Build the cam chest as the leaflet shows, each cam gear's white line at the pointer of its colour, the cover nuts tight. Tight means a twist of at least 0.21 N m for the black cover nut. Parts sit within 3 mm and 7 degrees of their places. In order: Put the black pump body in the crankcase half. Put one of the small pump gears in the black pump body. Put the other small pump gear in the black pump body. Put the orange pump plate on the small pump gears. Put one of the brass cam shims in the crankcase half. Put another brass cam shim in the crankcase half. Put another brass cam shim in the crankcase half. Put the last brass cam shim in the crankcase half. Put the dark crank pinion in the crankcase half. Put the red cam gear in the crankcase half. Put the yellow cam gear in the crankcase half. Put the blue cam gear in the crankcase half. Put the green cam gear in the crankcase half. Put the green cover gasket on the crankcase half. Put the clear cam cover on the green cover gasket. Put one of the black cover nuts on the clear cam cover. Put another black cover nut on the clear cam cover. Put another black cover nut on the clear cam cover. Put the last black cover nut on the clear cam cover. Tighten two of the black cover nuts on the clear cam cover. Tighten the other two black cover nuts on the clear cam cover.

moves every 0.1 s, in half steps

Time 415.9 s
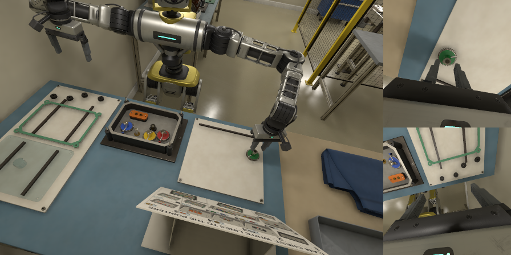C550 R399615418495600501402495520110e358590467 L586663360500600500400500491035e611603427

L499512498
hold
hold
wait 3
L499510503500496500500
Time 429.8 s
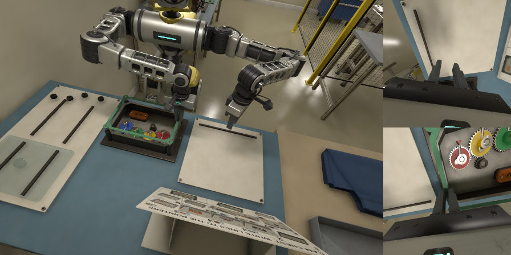C550 R503655385500600500402500520009e432591397 L554641370500600500444500417028e606598418

R500508500
R500508500
R500510500
R500512500
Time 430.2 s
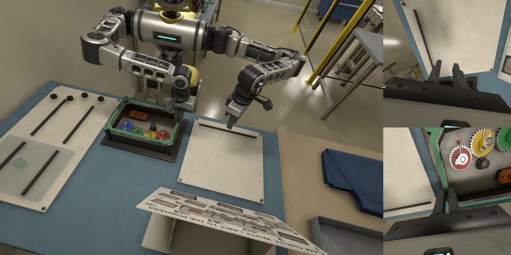C550 R503657385500600500402500520009e432592397 L554641370500600500444500417028e606598418

R500510500
R500508500
hold
R500502500
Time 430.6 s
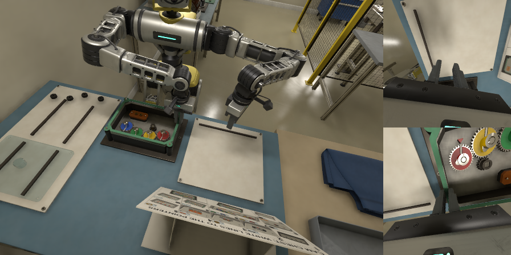C550 R503659384500600500402500520009e432593397 L554641370500600500444500417028e606598418

hold
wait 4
R500502500
R500504500
R500508500
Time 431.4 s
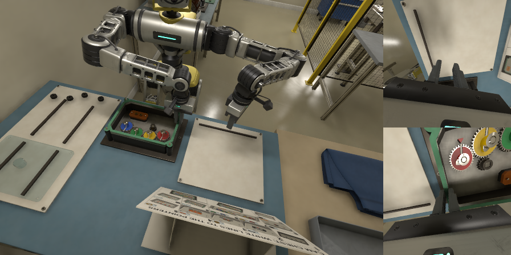C550 R503659385500600500402500520009e432593397 L554641370500600500444500417028e606598418

R500508500
R500506500
R500506500
hold
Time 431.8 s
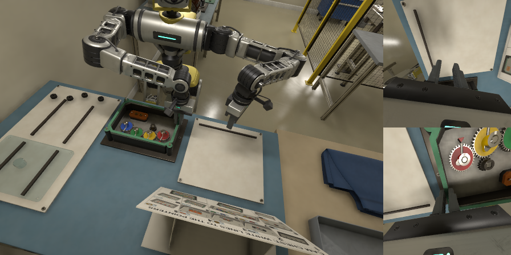C550 R503661385500600500402500520009e433594397 L554641370500600500444500417028e606598418

R500502500
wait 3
R500498500499500498500
R500494500
R500492500501500497500
